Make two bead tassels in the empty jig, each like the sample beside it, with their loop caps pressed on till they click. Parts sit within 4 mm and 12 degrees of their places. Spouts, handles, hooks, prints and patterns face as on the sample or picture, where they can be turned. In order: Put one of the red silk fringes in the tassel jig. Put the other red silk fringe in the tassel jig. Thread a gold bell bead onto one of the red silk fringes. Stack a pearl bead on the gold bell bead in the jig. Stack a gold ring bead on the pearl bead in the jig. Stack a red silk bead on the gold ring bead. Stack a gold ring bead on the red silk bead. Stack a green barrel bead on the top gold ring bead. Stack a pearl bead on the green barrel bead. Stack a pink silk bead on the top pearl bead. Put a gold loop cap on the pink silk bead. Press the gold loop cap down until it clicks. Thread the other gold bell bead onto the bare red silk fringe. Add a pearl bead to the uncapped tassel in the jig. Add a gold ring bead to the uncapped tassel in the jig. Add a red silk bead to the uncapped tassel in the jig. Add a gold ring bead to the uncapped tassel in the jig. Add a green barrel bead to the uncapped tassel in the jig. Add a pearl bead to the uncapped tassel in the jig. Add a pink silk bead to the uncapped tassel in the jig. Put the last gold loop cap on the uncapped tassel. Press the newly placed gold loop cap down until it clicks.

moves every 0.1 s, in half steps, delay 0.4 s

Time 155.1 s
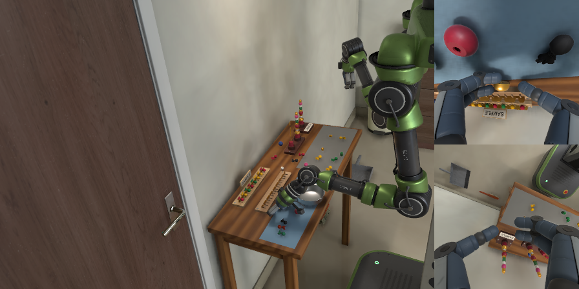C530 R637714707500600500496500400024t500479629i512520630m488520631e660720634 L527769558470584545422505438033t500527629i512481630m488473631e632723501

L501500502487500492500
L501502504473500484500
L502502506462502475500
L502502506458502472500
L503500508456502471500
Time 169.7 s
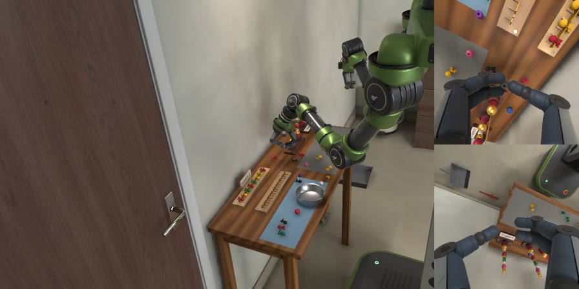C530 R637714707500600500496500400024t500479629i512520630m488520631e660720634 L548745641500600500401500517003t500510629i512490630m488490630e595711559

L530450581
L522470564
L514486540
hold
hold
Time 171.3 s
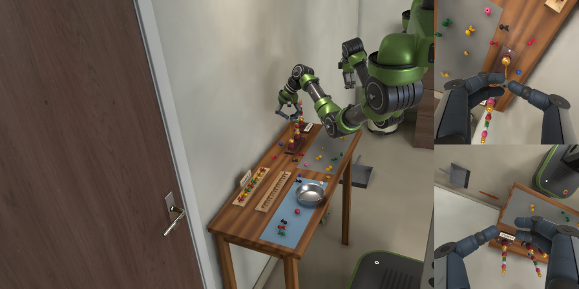C530 R637714707500600500496500400024t500479629i512520630m488520631e660720634 L558727666500600500402500518003t500510629i512490630m488490630e596692581

L501534497
L499554496
L501572496
L501582496
L501582497
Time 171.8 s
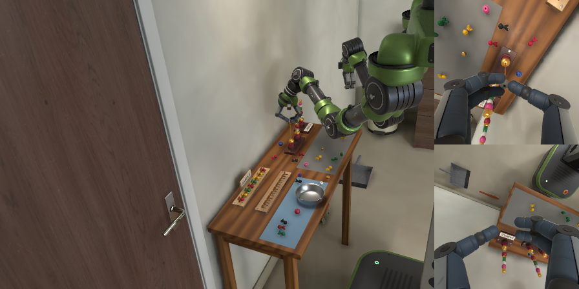C530 R637714707500600500496500400024t500479629i512520630m488520631e660720634 L558730666500600500402500518003t500510629i512490630m488490630e596693581

L501568497
L501552497t500498498i500501500m500501500
Lt500499499
L501514496t500501500i500499500m500499500
Lt500503501i500498500m500498500
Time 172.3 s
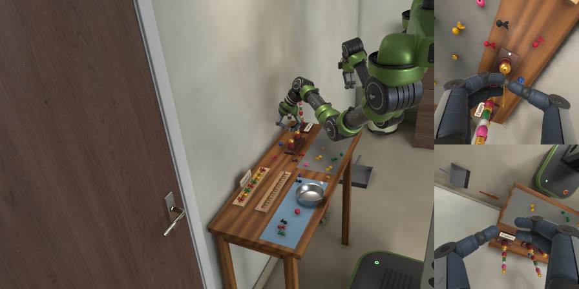C530 R637714707500600500496500400024t500479629i512520630m488520631e660720634 L557743666500600500402500517003t500510629i512490630m488490630e596695579

Lt500504500i500497499m500496499
Lt500505500i500496500m500495500
Lt500507500i500493500m500493500
Lt500506500
hold
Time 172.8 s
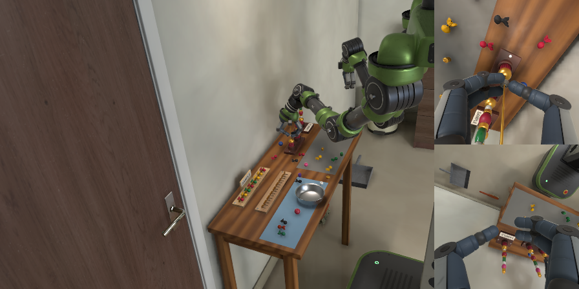C530 R637714707500600500496500400024t500479629i512520630m488520631e660720634 L558750666500600500402500518005t500511629i512489631m488489631e596695579

Lm500498500
hold
hold
L501486497
L501472497
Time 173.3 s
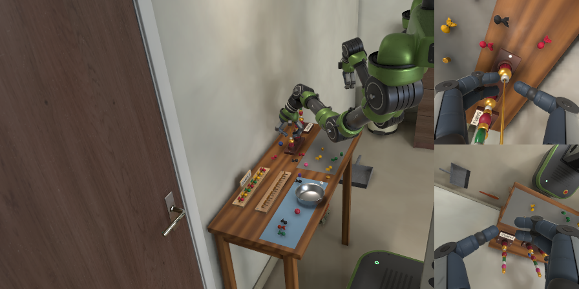C530 R637714707500600500496500400024t500479629i512520630m488520631e660720634 L557750666500600500402500518022t500520629i512481631m488481630e596695579

L501446497
L499424498
L499400498
L501388497
L502396493t500498499i500502499m500502499
L505416485t500498500i500502500m500502500
L513452466t500498499i500502499
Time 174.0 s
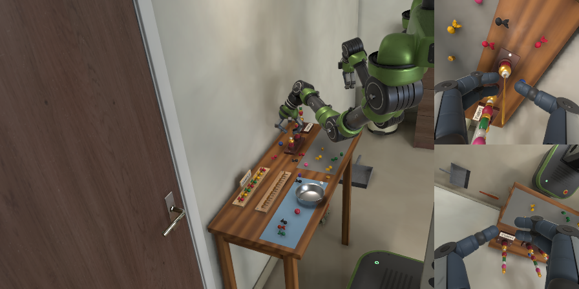C530 R637714707500600500496500400024t500479629i512520630m488520631e660720634 L558744666500600500402500518023t500520629i512481631m488481631e596695579

L521482446t500498500m500501500
L534514416t500500501i500501500
L544532396i500500501
L551548378
L555556373
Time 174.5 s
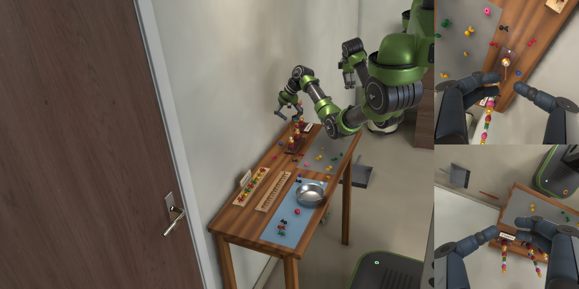C530 R637714707500600500496500400024t500479629i512520630m488520631e660720634 L558726665500600500402500518019t500519629i512482630m488482630e596694580

L557562372
L558564374
L558566374
L558566374
L558568376
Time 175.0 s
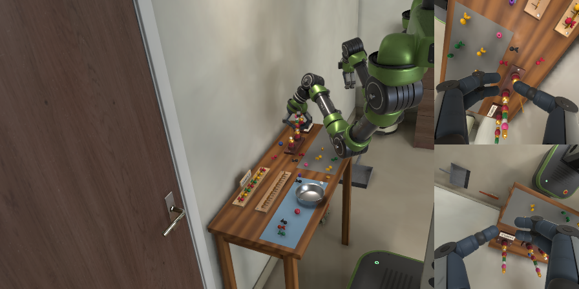C530 R637714707500600500496500400024t500479629i512520630m488520631e660720634 L566732646500600501402500518019t500519630i512483631m488482630e601708564

L556568376
L554570382498498501500
L549570392
L538566415
L528558440
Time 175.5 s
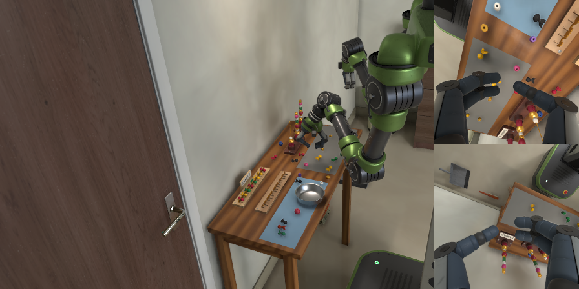C530 R637714707500600500496500400024t500479629i512520630m488520631e660720634 L577745623500600501402500518019t500519630i512483631m488482630e608721540

L515540465499500498500
hold
hold
L501502496
hold
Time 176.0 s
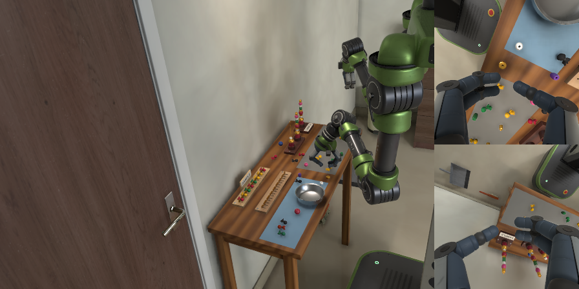C530 R637714707500600500496500400024t500479629i512520630m488520631e660720634 L586758604499600500401500517019t500519630i512483631m488482630e612725518

hold
L501512497
L501528497
L501542496
L501548496
L501542496
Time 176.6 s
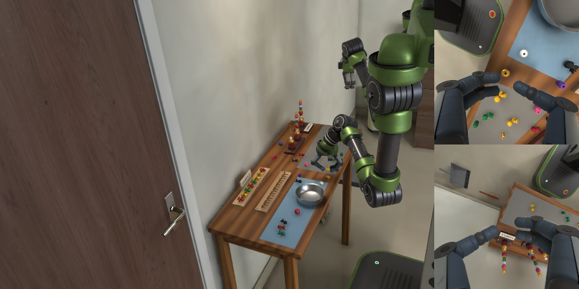C530 R637714707500600500496500400024t500479629i512520630m488520631e660720634 L587761602500600500401500517019t500519630i512483631m488482630e613726516

L501532497
L501522497
L502518499
hold
hold
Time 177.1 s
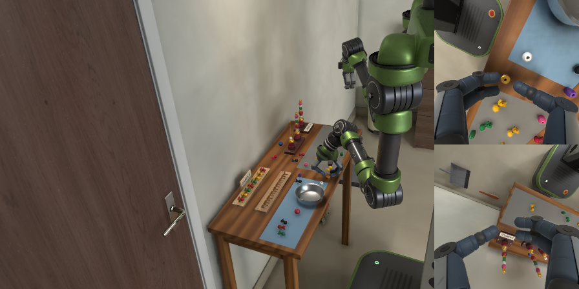C530 R637714707500600500496500400024t500479629i512520630m488520631e660720634 L587767602500600499401500517019t500519630i512483631m488482630e613726514

hold
Lt500496500i500504499m500504500
Lt500495500i500505499
Li500505500m500504500
Lt500496500i500505500m500505500
Lt500496501i500505501
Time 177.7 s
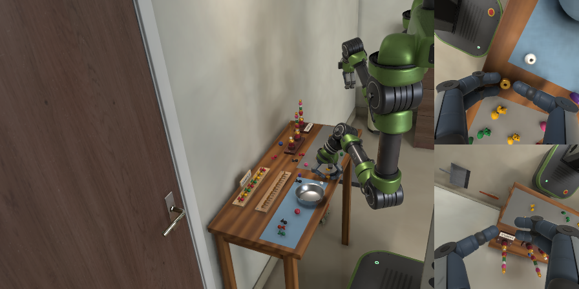C530 R637714707500600500496500400024t500479629i512520630m488520631e660720634 L587771602500600500401500517019t500518629i512483631m488482630e613726514

L501502496t500501501i500500501m500502500
Lt500499499i500501499m500501499
Li500501498
Lt500498499i500503498m500502499
hold
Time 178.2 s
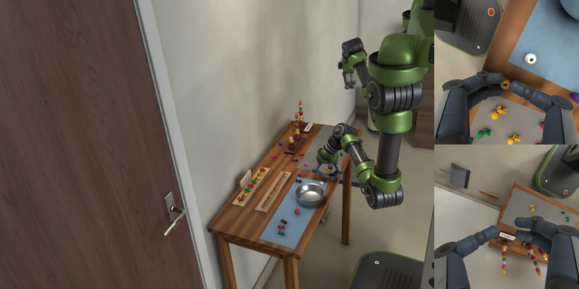C530 R637714707500600500496500400024t500479629i512520630m488520631e660720634 L587771602500600500401500517008t500513629i512488631m488488631e613726514

hold
L501488497
L500472500
L494448513
L485430531
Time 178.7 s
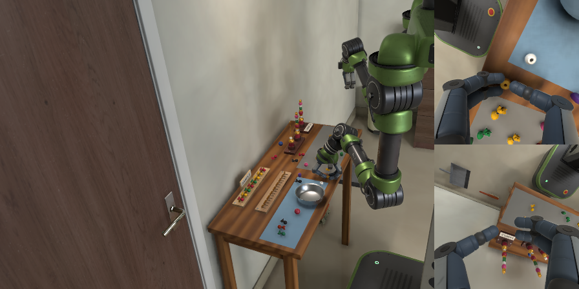C530 R637714707500600500496500400024t500479629i512520630m488520631e660720634 L587771602500600500401500517007t500513628i512489631m488488630e613726514

L474418560
L464412585
L456410604
L451410615
L449412620
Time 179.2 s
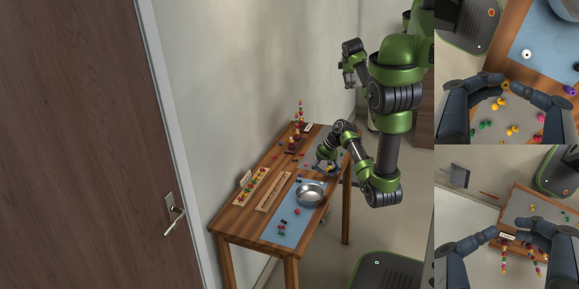C530 R637714707500600500496500400024t500479629i512520630m488520631e660720634 L586765604500600500401500517008t500513629i512489631m488488631e613726516

L447414620
L447414620
L447416620
L447416622
L447420622
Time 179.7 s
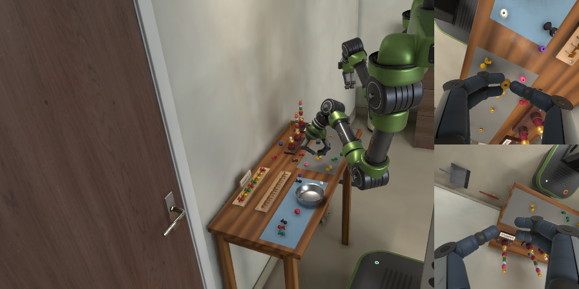C530 R637714707500600500496500400024t500479629i512520630m488520631e660720634 L578749623501600499401501517008t500513629i512489631m488488631e609721539

L449424620
L449430615
L458446597
L465462576
L478478546
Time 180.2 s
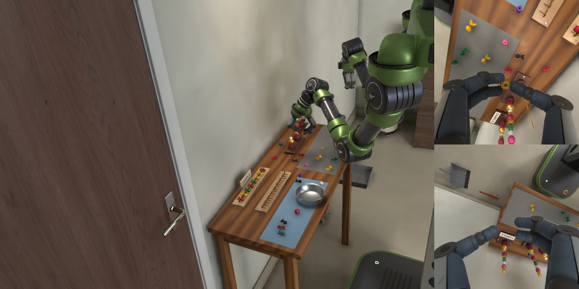C530 R637714707500600500496500400024t500479629i512520630m488520631e660720634 L568733646501600499401501517008t500513629i512489631m488488631e602708565

hold
hold
hold
L501498497
hold
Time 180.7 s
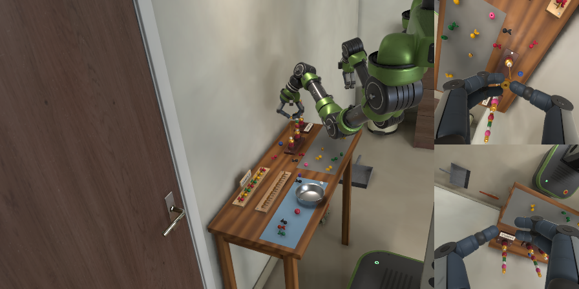C530 R637714707500600500496500400024t500479629i512520630m488520631e660720634 L559724665501600499401501517008t500513629i512489631m488488631e596692581

L501500497
L499510496
L496520495
L495526493
L495524493
L496518495
L499514496
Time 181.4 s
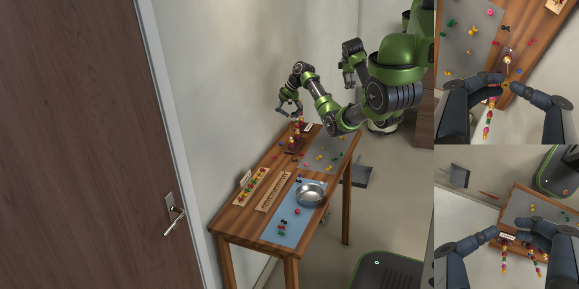C530 R637714707500600500496500400024t500479629i512520630m488520631e660720634 L559724666500600500401500517008t500513629i512489631m488488631e596691582

L499514496
L501516496
L501522496
L501534497
L501554497
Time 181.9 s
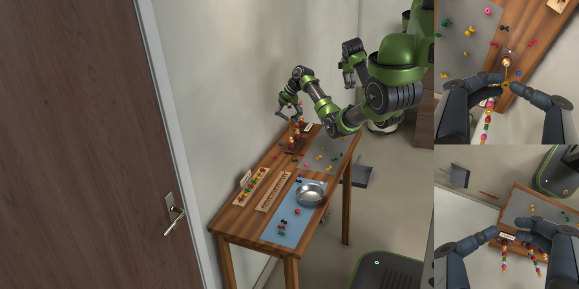C530 R637714707500600500496500400024t500479629i512520630m488520631e660720634 L558728666500600500401500517008t500513629i512489631m488488631e596693581

L501572497
L501584497
L501582497
L501570497
L501552496i500501499
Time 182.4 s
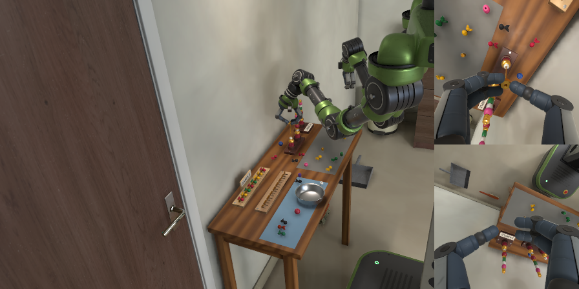C530 R637714707500600500496500400024t500479629i512520630m488520631e660720634 L558733666500600500401500517008t500513629i512489631m488488631e596694580

L501530496t500499500i500501500m500501500
L501514496t500501500i500499500m500499500
Lt500502500i500498500m500498500
Lt500504500i500496500m500496500
Lt500505500i500495500m500495500
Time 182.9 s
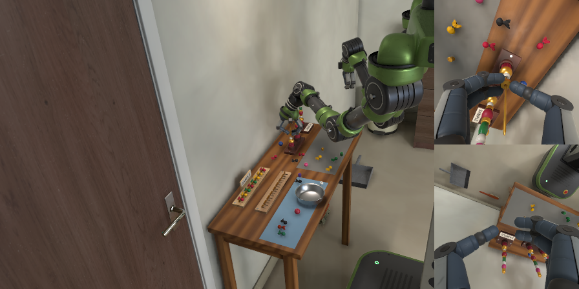C530 R637714707500600500496500400024t500479629i512520630m488520631e660720634 L558747666500600499401501517008t500513629i512489631m488488631e596695579

Lt500506500i500492500m500493500
hold
Lt500503501
hold
hold
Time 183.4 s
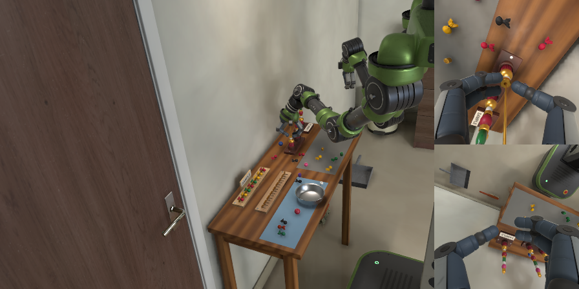C530 R637714707500600500496500400024t500479629i512520630m488520631e660720634 L558750665500600500401500517015t500517629i512485631m488484631e596696578

Lt500501500
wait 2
L499486498
L499470498501500502500
L499442498
L501418497
L501396497
L502386495
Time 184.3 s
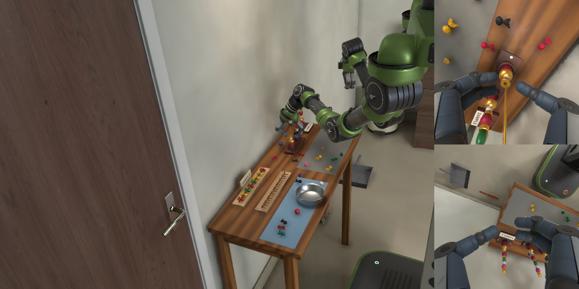C530 R637714707500600500496500400024t500479629i512520630m488520631e660720634 L558750665500600500401500517026t500522630i512479631m488479631e596696578

L500398489
L499420479
L495454455
L491484425
L488508392
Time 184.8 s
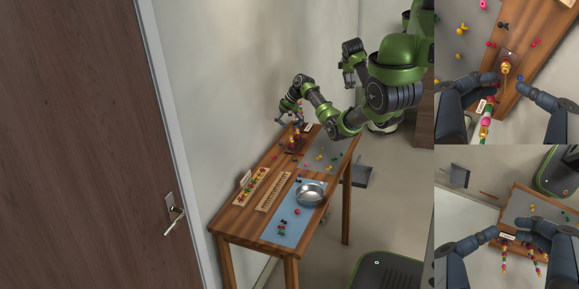C530 R637714707500600500496500400024t500479629i512520630m488520631e660720634 L558735666499600500401499517026t500522630i512479631m488479631e596694580

L483522368
L483530354
L481534348
L482538345
L482538345
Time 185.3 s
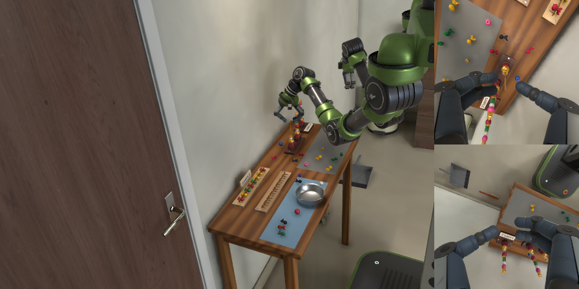C530 R637714707500600500496500400024t500479629i512520630m488520631e660720634 L557726657499600500401499517026t500522630i512479631m488479631e596699575

L482540345
L483540347
L483540347
L483540347
L483540347
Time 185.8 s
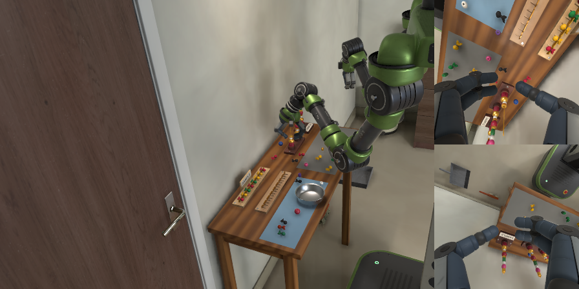C530 R637714707500600500496500400024t500479629i512520630m488520631e660720634 L554732632499600500401499517026t500522630i512479631m488479631e598715552

L483540347
L483542347
L483544347
L483546349
L482548352
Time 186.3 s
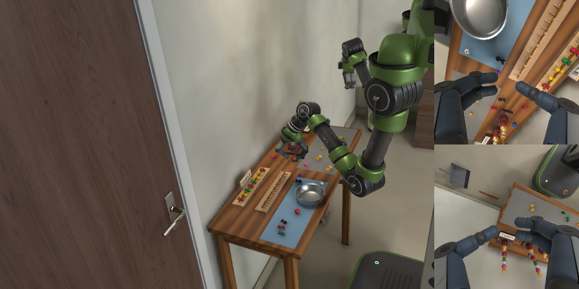C530 R637714707500600500496500400024t500479629i512520630m488520631e660720634 L550741600500600500401500517026t500522630i512479631m488479631e604724528

L484554357
L485558367
L491558395
L493552426
L497538456
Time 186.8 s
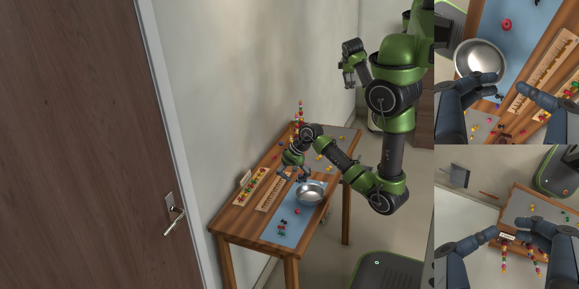C530 R637714707500600500496500400024t500479629i512520630m488520631e660720634 L547749571500600500401500517026t500522630i512479631m488479631e617726507

hold
hold
hold
hold
hold
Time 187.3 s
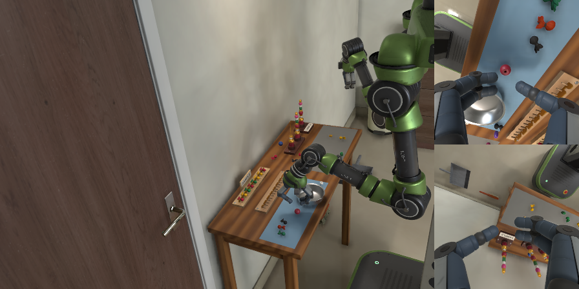C530 R637714707500600500496500400024t500479629i512520630m488520631e660720634 L545759553500600500401500517026t500522630i512479631m488479631e630723499

L500514500
L500528500
L500542500
L501548497
L501542497
L501534497
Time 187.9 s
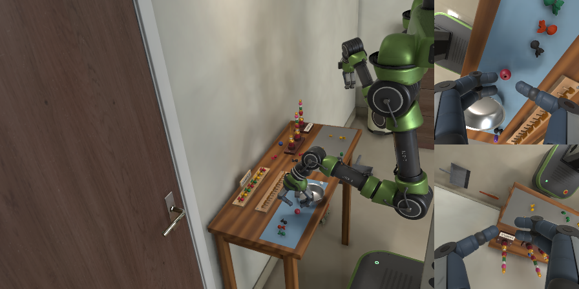C530 R637714707500600500496500400024t500479629i512520630m488520631e660720634 L545761551500600500401500517026t500522630i512479631m488479631e631723499

L501524497
L502518499
hold
hold
hold
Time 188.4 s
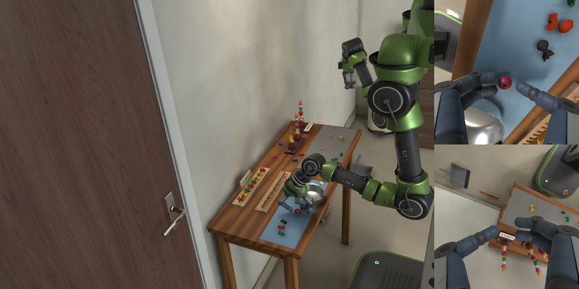C530 R637714707500600500496500400024t500479629i512520630m488520631e660720634 L545769551500600500401500517026t500522630i512479631m488479631e632723498

Lt500496501i500505500m500505500
hold
Lt500496501i500505500m500505500
Lt500495500i500505500m500505500
Lt500498500i500505500m500505500
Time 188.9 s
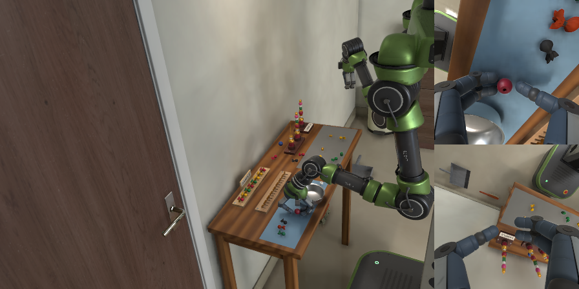C530 R637714707500600500496500400024t500479629i512520630m488520631e660720634 L545771551499600500401499517026t500522629i512479631m488479631e632723498

Li500501499m500501499
Lt500498499i500502498m500502498
L501504497i500501498m500501498
hold
hold
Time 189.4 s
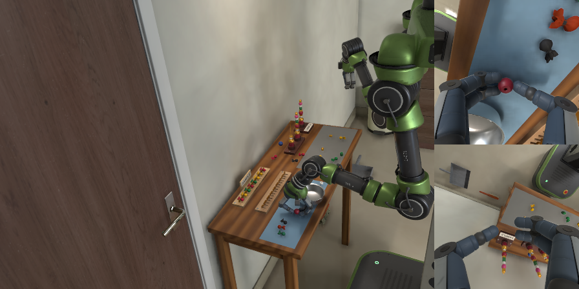C530 R637714707500600500496500400024t500479629i512520630m488520631e660720634 L544771551499600500401499517016t500518630i512485632m488485632e632723498

L501490497499500498500
L502474499
L503448508501500497500
L503424522
L505410551
L506404578
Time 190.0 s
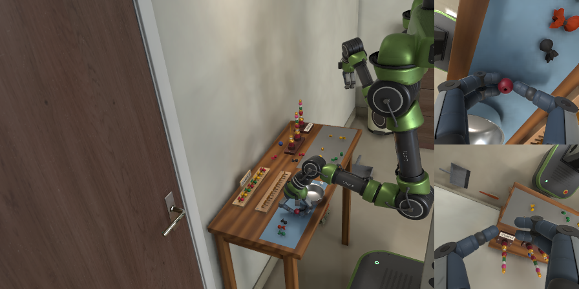C530 R637714707500600500496500400024t500479629i512520630m488520631e660720634 L545771551499600500401499517016t500518629i512484630m488485630e632723498

L509410605
L513418621
L517430632
L518438638
L520444641
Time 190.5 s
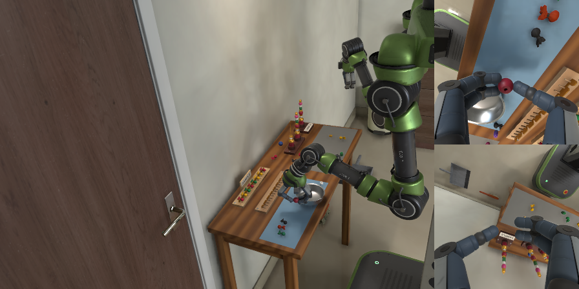C530 R637714707500600500496500400024t500479629i512520630m488520631e660720634 L545760555500600500401500517016t500518629i512484630m488485630e626724500

L522448643
L522450643
L523454645
L523454645
L525456644
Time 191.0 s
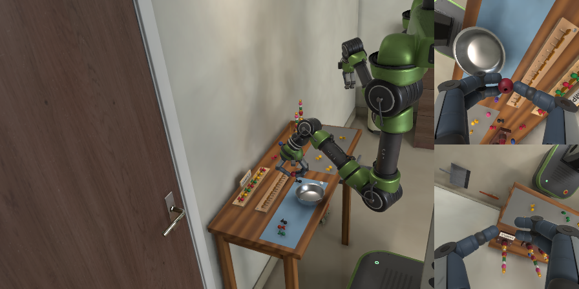C530 R637714707500600500496500400024t500479629i512520630m488520631e660720634 L547745582500600500401500517016t500518629i512484630m488485630e610726516

L525456644
L527458643
L525458644
L525458644
L523458645
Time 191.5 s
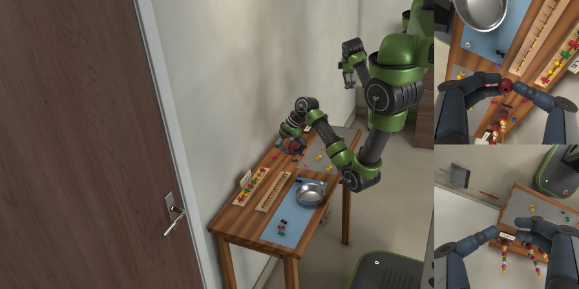C530 R637714707500600500496500400024t500479629i512520630m488520631e660720634 L551736610500600500401500517016t500518629i512484630m488485630e601721538

L524458642
L523460638
L520464631
L517474610
L513482585
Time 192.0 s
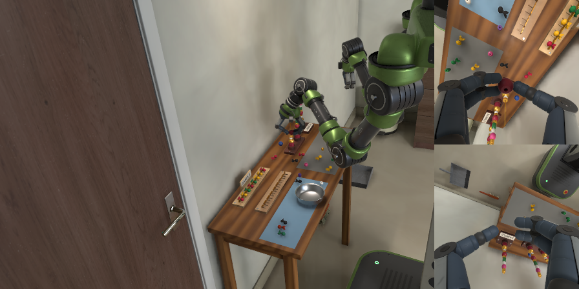C530 R637714707500600500496500400024t500479629i512520630m488520631e660720634 L555728638501600500401501517016t500518629i512484630m488485630e597710561

L509490550
L504494524
hold
hold
L501498497
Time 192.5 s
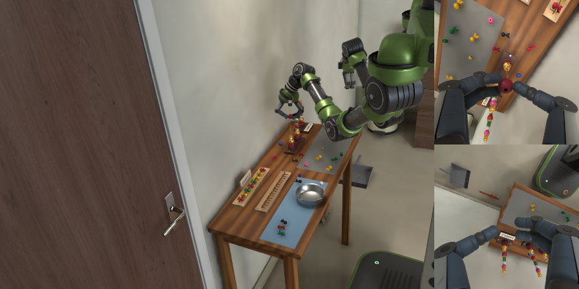C530 R637714707500600500496500400024t500479629i512520630m488520631e660720634 L559723663501600499401501517016t500518629i512484630m488485630e596694580

hold
L501500497
L499510496
L496520495
L494528494
L494530496
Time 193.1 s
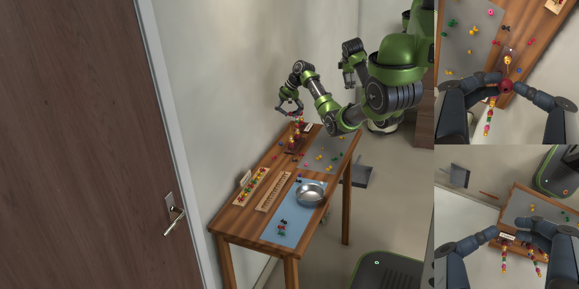C530 R637714707500600500496500400024t500479629i512520630m488520631e660720634 L559722666501600500401500517016t500518629i512484630m488485630e596691582

L494526496
L497522497
L499516496
L501514497
L501520497
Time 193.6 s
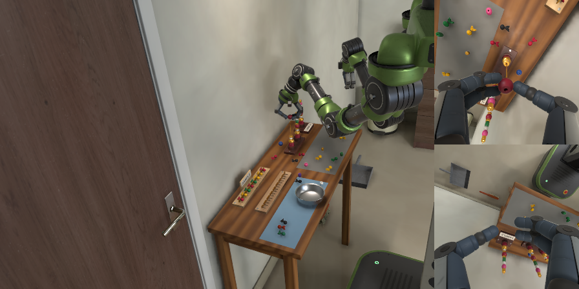C530 R637714707500600500496500400024t500479629i512520630m488520631e660720634 L558726666501600500401501517016t500518629i512484630m488485630e596692581

L501530497
L501548496
L501566496t500497498i500501500m500501500
L501580496
L501584497
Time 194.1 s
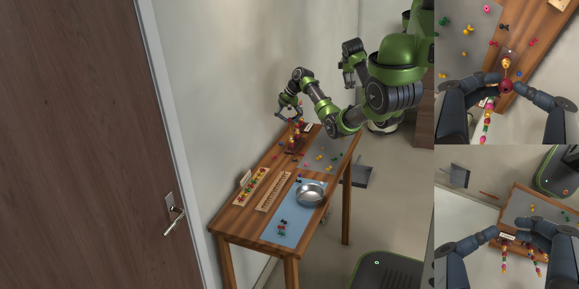C530 R637714707500600500496500400024t500479629i512520630m488520631e660720634 L558730666501600500401501517016t500518629i512484630m488485630e596693581

L501570497
L501554497t500499500
Li500501500m500501500
L501516497t500501500i500499500m500499500
Lt500502500i500498500m500498500
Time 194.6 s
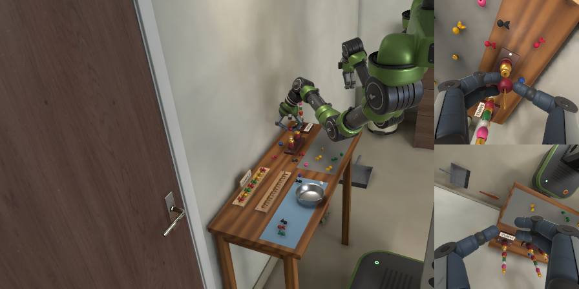C530 R637714707500600500496500400024t500479629i512520630m488520631e660720634 L558744666501600500401501517016t500517628i512484631m488484631e596695579

Lt500504500i500496500m500496500
Lt500505500i500495500m500495500
Lt500506500i500493500m500493500
hold
hold
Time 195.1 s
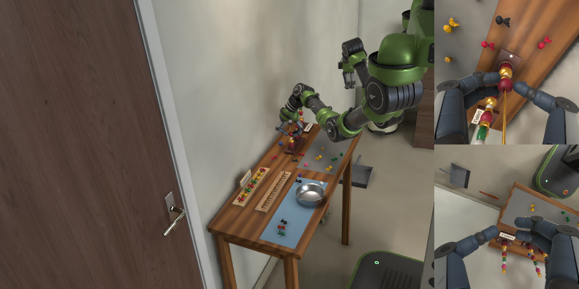C530 R637714707500600500496500400024t500479629i512520630m488520631e660720634 L558749666501600500401501517019t500519629i512483631m488483631e596695579

Lt500501501
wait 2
R490514491t500501500i500499500m500499500 L501484496
R479532482t500502499 L501468496
R461562467500498500500t500501500 L501442496
R447586457500496500500t500502499i500499499m500499499 L501418496
